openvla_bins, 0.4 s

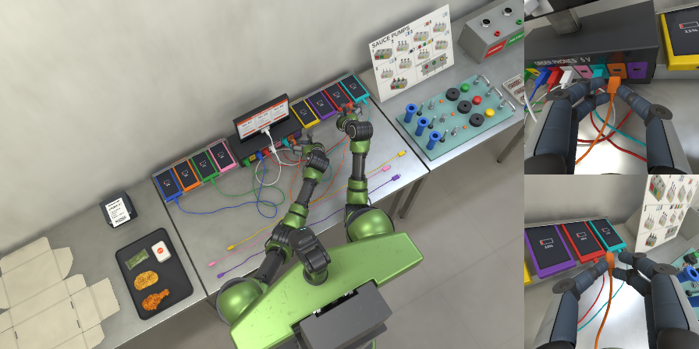R 383 -281 1970, 29 -56 78, 88 -17 -45, 8, tips 0 -13 146, 12 18 146, -12 7 142. L 153 -136 2037, -57 -28 77, 81 -38 45, 12, tips 0 16 147, 12 -18 146, -12 -9 144. Base. Camera 2608, -10 -43 -90

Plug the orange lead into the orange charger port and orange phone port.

128 128 128 128 128 128 0 128 128 128 128 128 128 128 128 128 125 124 130 129 129 128 0 128 128 128 128 128 128 128 128 128 128 128 128
